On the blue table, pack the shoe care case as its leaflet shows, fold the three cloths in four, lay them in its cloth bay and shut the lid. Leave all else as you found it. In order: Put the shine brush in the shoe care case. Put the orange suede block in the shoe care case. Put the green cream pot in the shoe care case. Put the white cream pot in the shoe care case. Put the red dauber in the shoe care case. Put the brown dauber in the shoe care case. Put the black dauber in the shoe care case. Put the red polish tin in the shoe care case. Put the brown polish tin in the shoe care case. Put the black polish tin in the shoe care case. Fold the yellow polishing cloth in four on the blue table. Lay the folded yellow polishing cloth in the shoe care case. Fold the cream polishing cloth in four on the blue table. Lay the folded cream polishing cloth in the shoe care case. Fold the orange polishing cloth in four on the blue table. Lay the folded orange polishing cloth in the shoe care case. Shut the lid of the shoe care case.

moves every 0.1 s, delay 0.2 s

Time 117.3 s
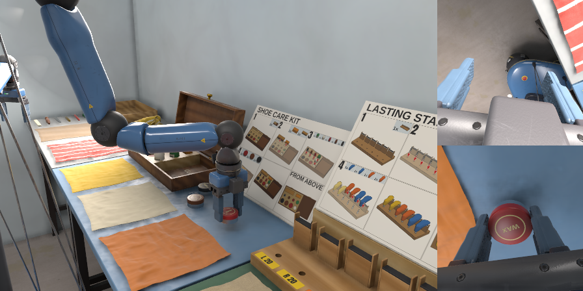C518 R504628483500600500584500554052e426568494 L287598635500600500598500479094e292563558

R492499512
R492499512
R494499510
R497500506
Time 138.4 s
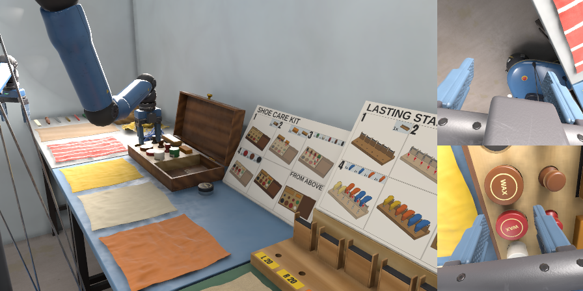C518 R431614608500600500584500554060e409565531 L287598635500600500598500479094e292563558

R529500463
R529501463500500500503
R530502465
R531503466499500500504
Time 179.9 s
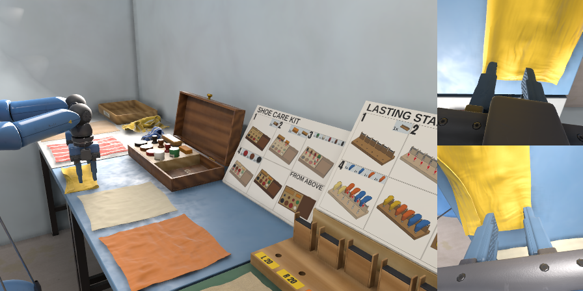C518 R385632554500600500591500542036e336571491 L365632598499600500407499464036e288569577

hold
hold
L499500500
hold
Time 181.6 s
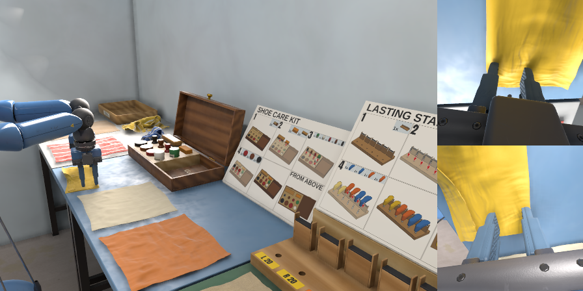C518 R385635555500600500592500539032e337571492 L367636599499600500405499470032e291569578

L500501500500500500490
hold
R499501500 L500501499
R499502500500500500492 L500502499500500500493
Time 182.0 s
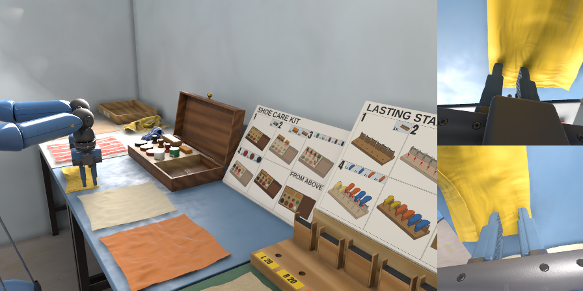C518 R385635555500600500592500539024e337571492 L367636599499600500405499470022e291569578

R500501500 L499502500
hold
R500501500 L499503500
R500501500500500500484 L499503500500500500492
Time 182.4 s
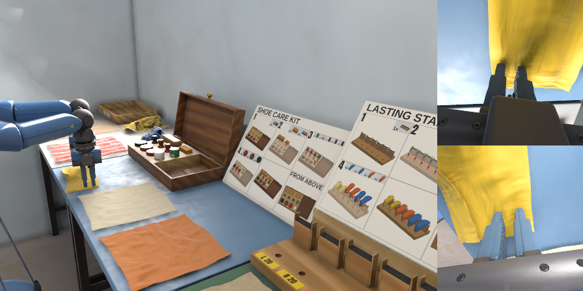C518 R385636554500600500592500539016e337571492 L367636599499600500405499470015e291569578

R500501500 L499502500500500500492
R500501500
R500502500
L499503500
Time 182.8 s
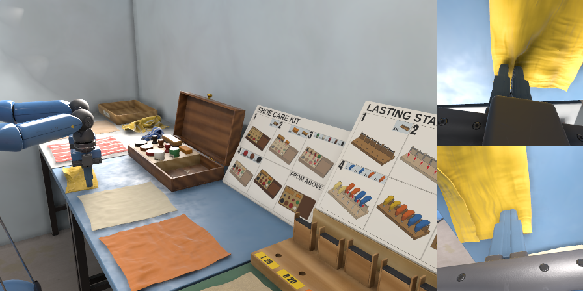C518 R385636554500600500592500539000e337571492 L367636599500600500405500470007e291569578

hold
hold
R500502500
hold
R500503500
hold
R500502500
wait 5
R500503500
hold
R500502500
hold
hold
hold
hold
R500503500
hold
hold
R500502500
hold
hold
hold
R500503500
hold
hold
R500502500
hold
hold
R500503500
hold
R500502500
hold
hold
R500503500
hold
hold
R500502500
hold
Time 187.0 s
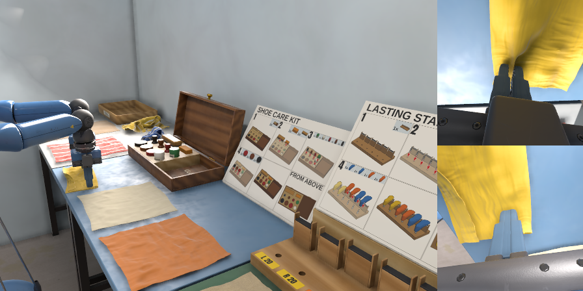C518 R385636554500600500592500539000e337571492 L367636599500600500405500470007e291569578

hold
R500503500
hold
hold
R500502500
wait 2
R500501500500501500510 L498501500499500501497
R500499500500501500508 L499500500499500501504
R500497500 L500498500
R500496500500500499528 L499496499500500500527
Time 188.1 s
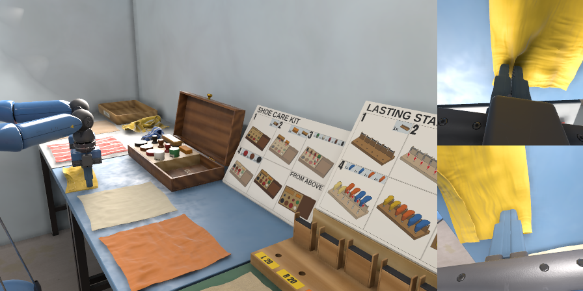C518 R385636554500600500592500538000e337571492 L367636599499600500405499470005e291569578

R499496500 L498496499
R498497499500500500535 L497497499500499500532
R499498499 L496498499500498500500
R499499500500500500535 L497499499500499500509
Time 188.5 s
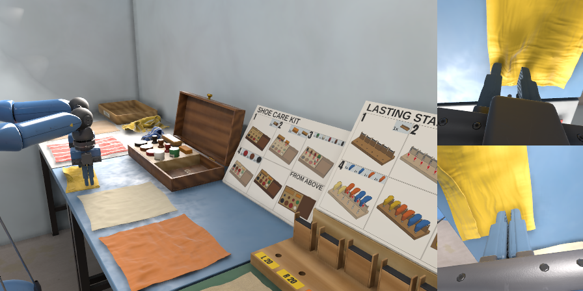C518 R385635554501600500592500538006e336571492 L367635599499600500405499470032e290569578

R499499500 L497500499
L498500499
hold
hold
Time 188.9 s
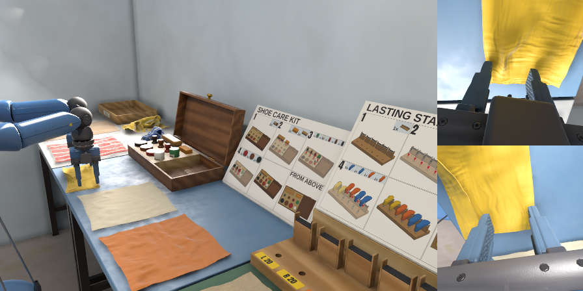C518 R385634554500600500592500538048e336571491 L365634598499600499405499468048e289569578

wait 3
R500501500 L500501500
R500502501 L500502499
R500503501 L500503499
R500504501 L500504499
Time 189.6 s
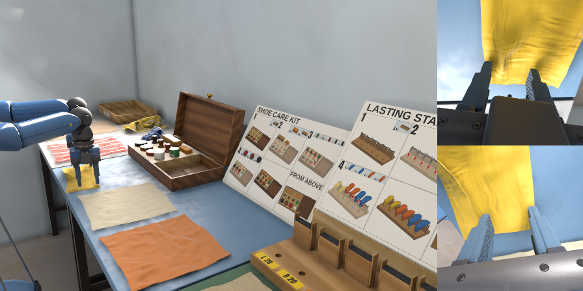C518 R385635554500600500592500538048e336571491 L365635598499600499405499468048e289569578

R500504500 L500504500
R500503500 L500503500
R500503500 L500504500
hold
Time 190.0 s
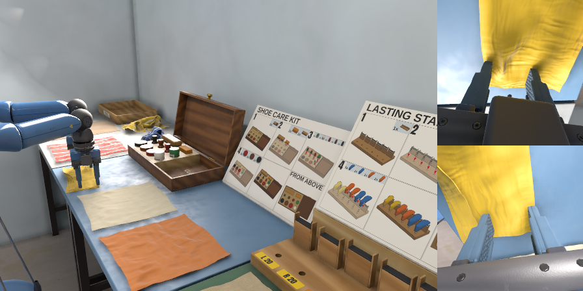C518 R385636555500600500592500538048e336571492 L365636598499600500405499468048e289569578

R500502500500500500496 L499504500500499500496
R500503500
hold
hold
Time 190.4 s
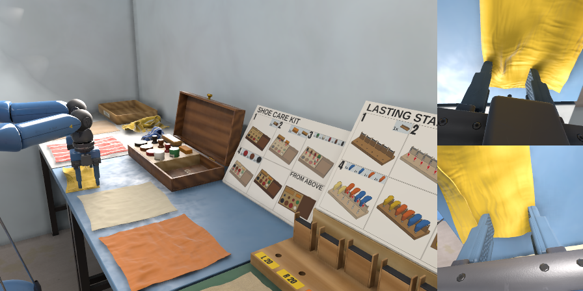C518 R385636555501600500592500538048e336571492 L365636598500600500405500468048e289569578

hold
hold
R500503500500500500496 L499503500499501501496
L499504500
hold
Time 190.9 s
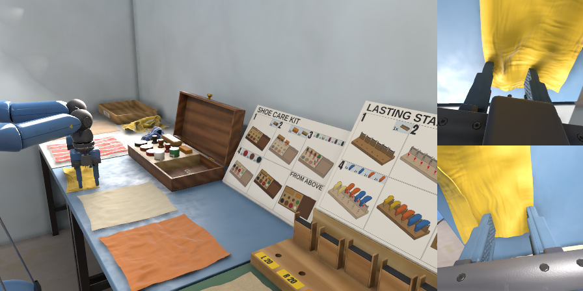C518 R385636555500600500592500538040e336571492 L365636598500600500405500468040e289569577

hold
R500503500500500500495 L499504500500500501495
hold
hold
hold
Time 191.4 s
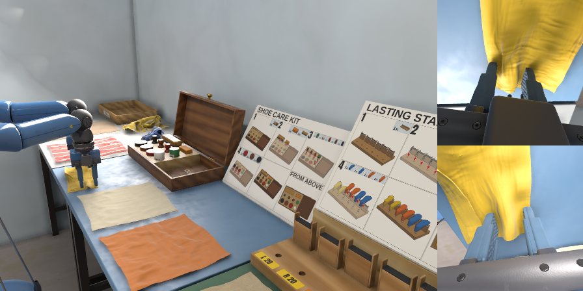C518 R385636555500600499592500538035e336571492 L365636598500600500405500468035e289569578

R500504500501500500496 L499504500499500500497
hold
R500503499
hold
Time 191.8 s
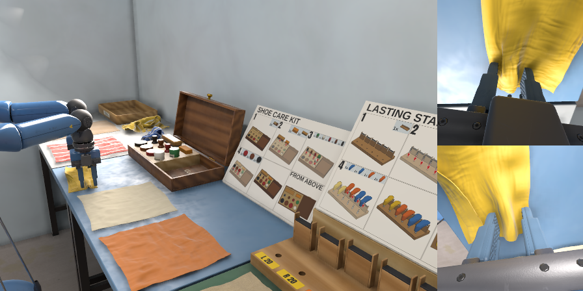C518 R385636555501600500592500538032e336571492 L366636598500600500405500468032e289569578

R500503500500500500496 L498504500499500501495
hold
hold
hold
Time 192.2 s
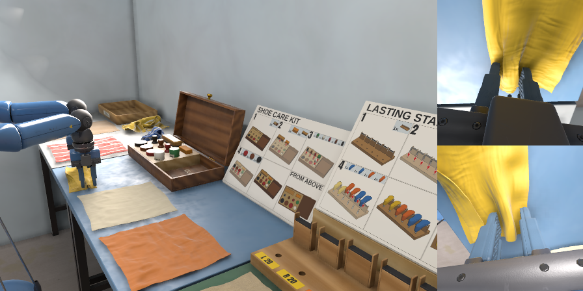C518 R385636555500600500592500538028e336571492 L365636598500600500405500468028e289569578

R500503500500500500496 L499504500500500501496
hold
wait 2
R500503500500500500496 L499505500499500501495
hold
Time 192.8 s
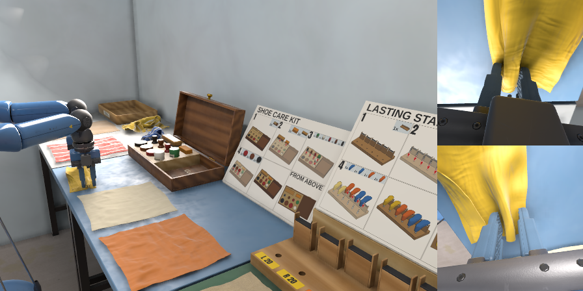C518 R385636555501600500592500538024e336571492 L366636598500600500405500468024e289569578

L498504500
hold
R500503499500500500495 L498504500500500501496
hold
hold
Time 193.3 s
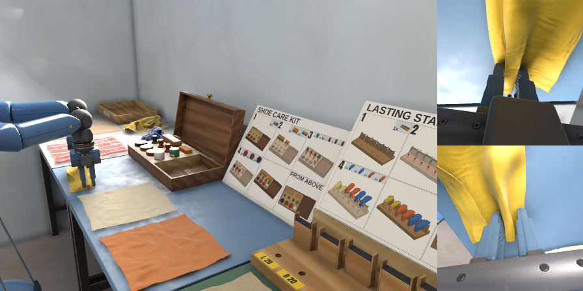C518 R385636555501600500592500538020e336571492 L366636598500600500405500468019e289569578

L498505499
R500503500500500501495 L498505499499499500495
hold
R501503500500500500500 L498505500499500501500
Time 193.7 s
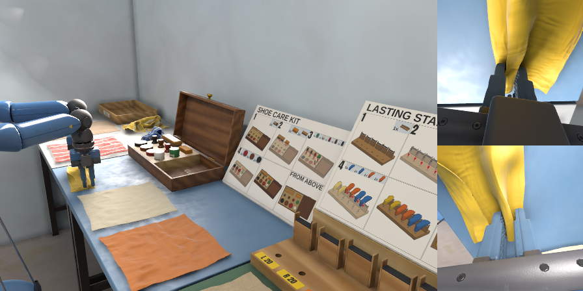C518 R385636555501600500592500538012e336571492 L366636598500600500405500468012e289569578

hold
R500502499500500500496 L498504500499500501495
hold
R500503500 L498504500500500501500
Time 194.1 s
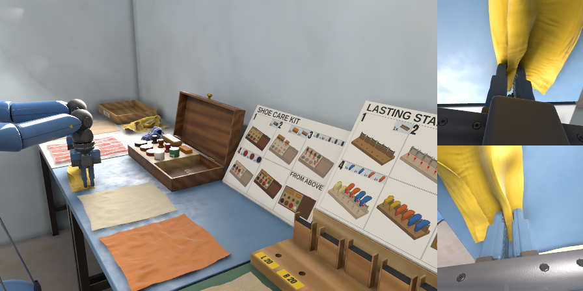C518 R385636555500600500592500538011e336571492 L366636598500600500405500468009e289569578

hold
R500503500500500500495
hold
hold
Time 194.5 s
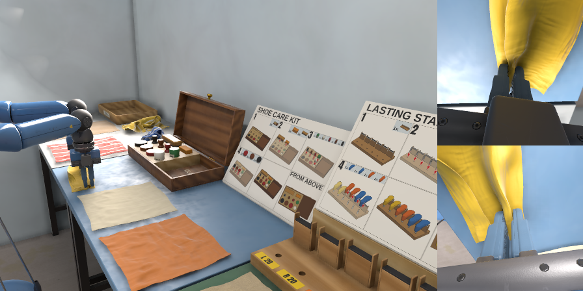C518 R385636555500600500592500538010e336571492 L365636598500600500405500468009e289569578

L499505500
R500502500
hold
R500503500 L498504500
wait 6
L499505500
hold
L498504500
hold
hold
hold
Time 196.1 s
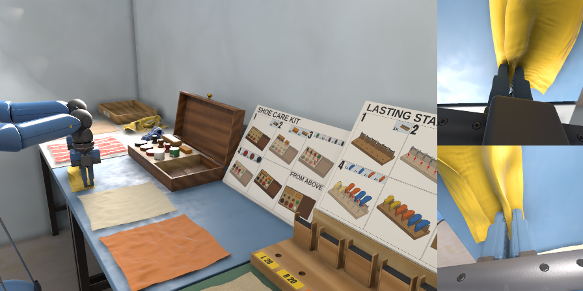C518 R385636555501600500592500538010e336571492 L365636598500600500405500468009e289569578

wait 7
L499505500
hold
L498504500
hold
hold
hold
hold
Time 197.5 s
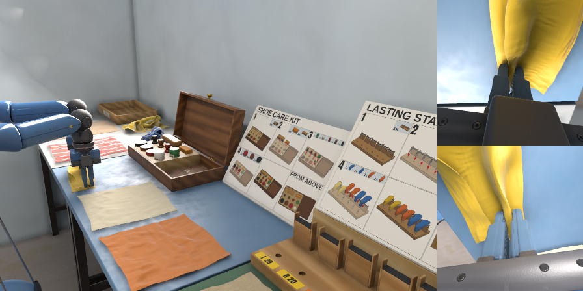C518 R385636555500600500592500538010e336571492 L366636598500600500405500468009e289569578

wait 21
R500496500500499500500 L498498499499499501500
R500489499500498500500 L497492499499497501500
R500483499500497501500 L498485499500496500500
R498480499500496501500 L496480498500495500500
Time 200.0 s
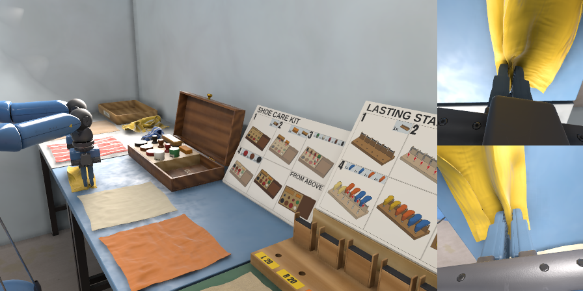C518 R385635555501600500592499539010e336571492 L365635598499600499406499467008e289569578

R497478499500495500500 L494478496500494500500
R497479498500494500500 L492479495500493500500
R497480497500494500500 L490480494500493500500
R497481497500494500500 L490481493500493500500
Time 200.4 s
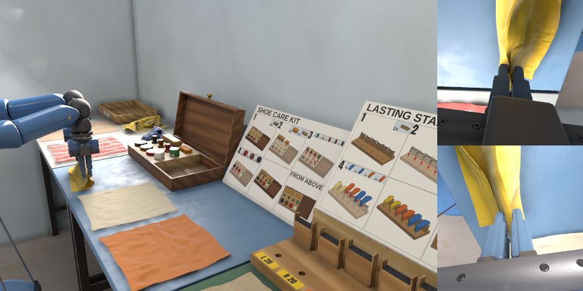C518 R384626554500600500589500545010e336571491 L363627597500600500409500459008e286570577

R497482497500495500500 L490482493500493500500
R497482497500497500500 L491482494500494500500
R497484498500498500500 L491485495499496501500
R497487498 L493487496499498501500
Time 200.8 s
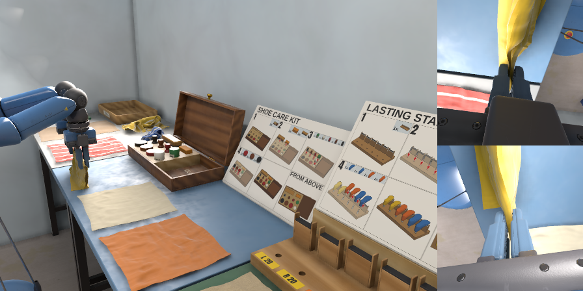C518 R383618553500600500585500552010e335571490 L359618594500600500414500449008e282571575

R498490498499499501500 L495489497500499500500
R499492499 L496491497500499500500
R499495500
hold
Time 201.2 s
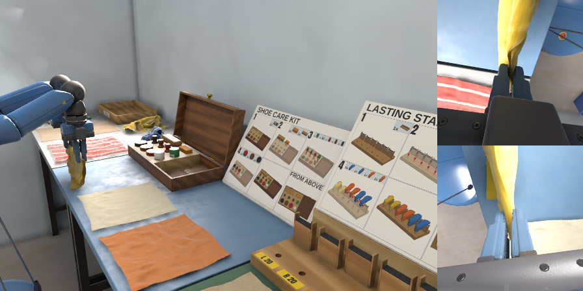C518 R382612552500600500584500554010e335571490 L356613592500600499415499447008e280571575

L500500500
hold
hold
hold
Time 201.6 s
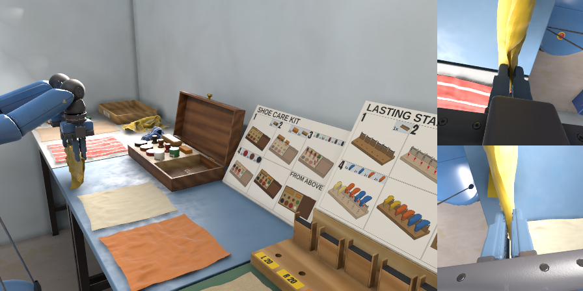C518 R381611552499600500584501554010e335571490 L355612592499600499416499446008e280571575

R500504500 L500504500
R501510500 L500509501
R502514500 L501513501
R503516501 L502515502
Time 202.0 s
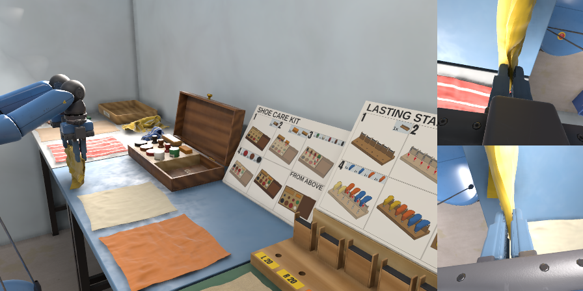C518 R382613552499600500584501554010e335571490 L356613592499600499416499446008e280571575

R504516502 L504515503
R506515504 L506514504
R508513506 L509513505
R510512507 L511512506
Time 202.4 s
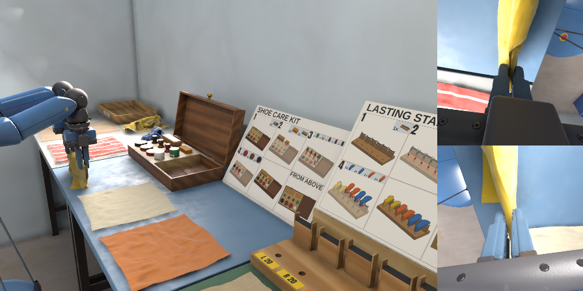C518 R383620553499600500584501554010e335571490 L357620593499600499416499446008e280571575

R512511507 L511511507
R512510507 L511510508
R512509508 L513509508
R512509508 L512509508
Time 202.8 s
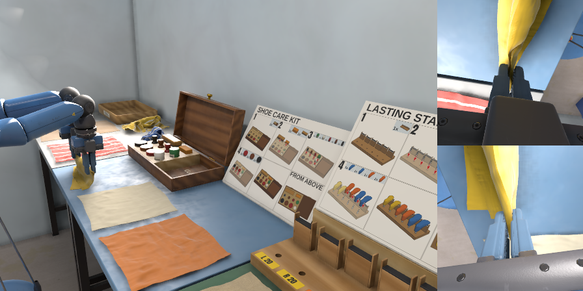C518 R388625556499600500584501554010e338570493 L361625596499600499416499446008e284570576

R513508508 L513509508
R513508508 L513508508
R513507509 L513507508500500500500
R513507508500500500500 L512507508
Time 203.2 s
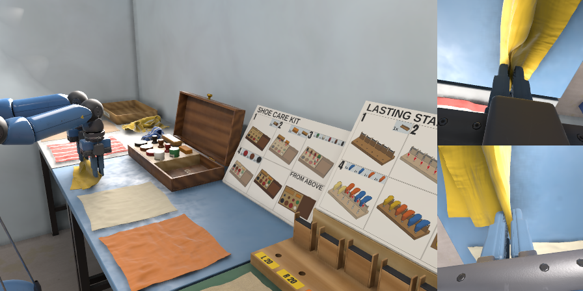C518 R393629559499600500584501554010e342569498 L367629599499600499416499446008e290569578

R512507507 L512507508500500501500
R510507507 L511507507
R508506506 L509506506
R507504505 L507505505
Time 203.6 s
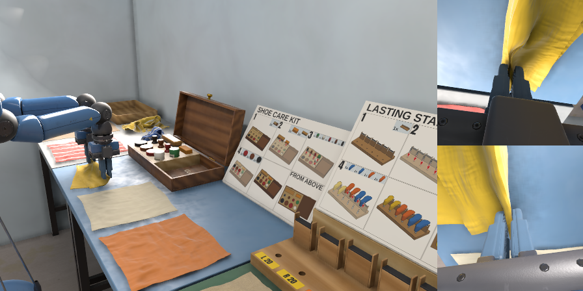C518 R399633563499600499584501554010e347568503 L373633603498600499416498446008e297567580

R504502502 L504502503
hold
R500500500
hold
